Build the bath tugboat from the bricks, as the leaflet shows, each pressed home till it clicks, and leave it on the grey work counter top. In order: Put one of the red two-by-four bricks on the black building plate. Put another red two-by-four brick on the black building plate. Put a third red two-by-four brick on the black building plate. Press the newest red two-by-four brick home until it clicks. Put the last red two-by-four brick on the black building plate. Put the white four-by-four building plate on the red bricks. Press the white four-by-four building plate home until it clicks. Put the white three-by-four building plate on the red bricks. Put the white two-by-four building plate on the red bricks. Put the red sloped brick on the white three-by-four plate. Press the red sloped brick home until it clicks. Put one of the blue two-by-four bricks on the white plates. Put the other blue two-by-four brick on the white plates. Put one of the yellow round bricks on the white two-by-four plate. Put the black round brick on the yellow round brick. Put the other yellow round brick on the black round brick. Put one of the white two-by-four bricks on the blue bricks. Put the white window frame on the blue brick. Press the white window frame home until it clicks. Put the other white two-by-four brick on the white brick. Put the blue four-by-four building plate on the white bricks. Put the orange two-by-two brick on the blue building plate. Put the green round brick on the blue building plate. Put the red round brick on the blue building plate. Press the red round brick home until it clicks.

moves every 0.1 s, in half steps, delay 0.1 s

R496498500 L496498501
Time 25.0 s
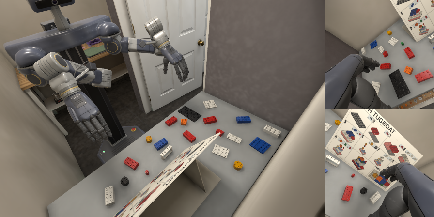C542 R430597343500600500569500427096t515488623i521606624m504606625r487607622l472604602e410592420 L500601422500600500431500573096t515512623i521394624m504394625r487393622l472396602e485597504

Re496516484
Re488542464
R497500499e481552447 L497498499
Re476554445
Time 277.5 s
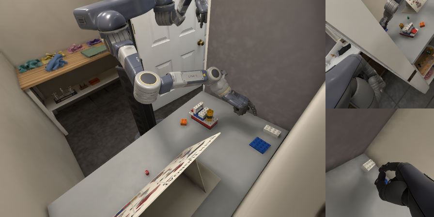C542 R576642382516598489583481448000t533578595i529610621m505541564r490538558l478538555e474578368 L551575514501600500468500595000t521456580i517452625m506457575r490459566l477462559e520577589

R572544463502480499500e547506533
R554548472502482499500
R532538483500486500500
R512516491
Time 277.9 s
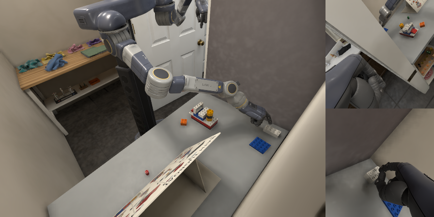C542 R590652374516599493590483460000t533578595i529610621m505541564r490538558l478538555e484579374 L551575514500600500468500595000t521456580i517452625m506457575r490459566l477462559e519577589

hold
R496500501
R496500501
R496508501
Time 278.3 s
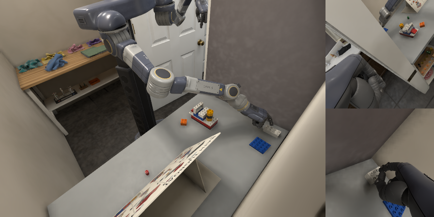C542 R591653374516598493590482461000t533578595i529610621m505541564r490538558l478538555e485580376 L551575514501600500468500595000t521456580i517452625m506457575r490459566l477462559e519577589

R494522502
R495528504
R496522501
R498512501
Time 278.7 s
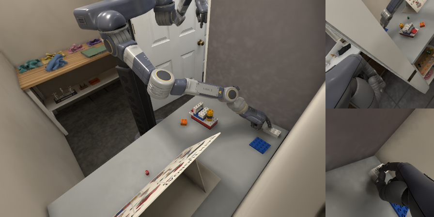C542 R591658374516598493590482461000t533578595i529610621m505541564r490538558l478538555e486582377 L551575514500600500468500595000t521456580i517452625m506457575r490459566l477462559e520577589

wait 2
R496500500
hold
R490500502i499500500
R479500506
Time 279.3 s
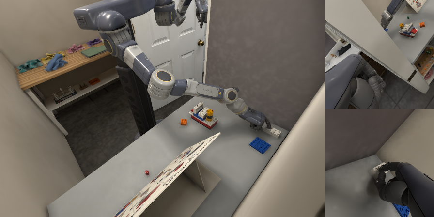C542 R591659374517598493590482461000t533578595i529610621m505541564r490538558l478538555e486583378 L551575514500600500468500595000t521456580i517452625m506457575r490459566l477462559e520577589

R465502509i499499500e476500482
R452502515e467502476
R445500518i500498501
R441500519i500498501
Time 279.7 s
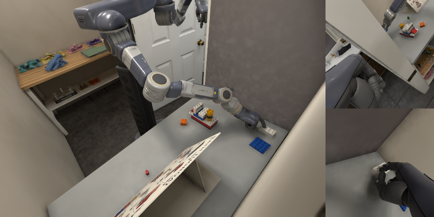C542 R584659377517598493590482461000t533578595i528611621m505541564r490538558l478538555e480584374 L551575514500600500468500595000t521456580i517452625m506457575r490459566l477462559e519577589

R441500519
R443500518e457510483
R449500518i500497501e464506486
R456502515e470506490
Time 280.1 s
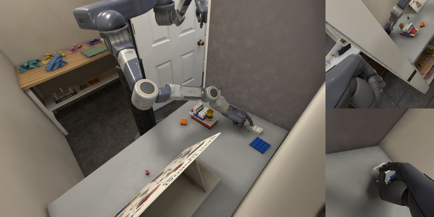C542 R572659381517598493590482461000t533578595i528610621m505541564r490538558l478538555e469587369 L551575514500600500468500595000t521456580i517452625m506457575r490459566l477462559e519577589

R471500509i501498501
R488496503
R496486500
R498470501
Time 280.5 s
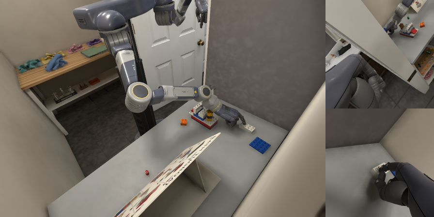C542 R566658383517598493590482461000t533578595i529609622m505541564r490538558l478538555e464587367 L551575514500600500468500595000t521456580i517452625m506457575r490459566l477462559e520577589

R498468501i500500499
R496482501i500501499
hold
hold
